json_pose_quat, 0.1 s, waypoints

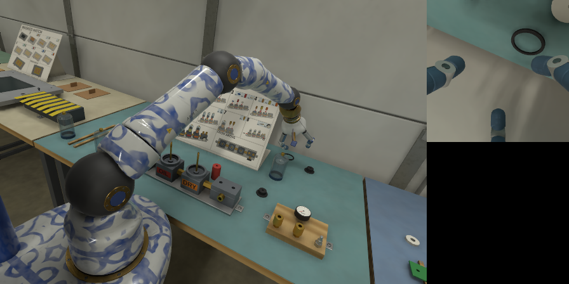R 772 -247 94, 56 -24 -79, 28 96 -10, 77, tips 0 -46 147, 40 24 147, -40 24 147. Base. Camera -152 -301 510, 80 36 -48, 47 -87 13
{"arm": {"position": [0.772, -0.247, 0.094], "rotation": [0.307, 0.119, 0.940, -0.090], "gripper": 0.077, "thumb": [0.000, -0.046, 0.147], "index": [0.040, 0.024, 0.147], "middle": [-0.040, 0.024, 0.147]}, "base": [0.000, 0.000, 0.000]}

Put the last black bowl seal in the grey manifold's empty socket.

{"arm": {"position": [0.777, -0.246, 0.089], "rotation": [0.312, 0.118, 0.938, -0.091], "gripper": 0.076, "thumb": [0.000, -0.046, 0.146]}}
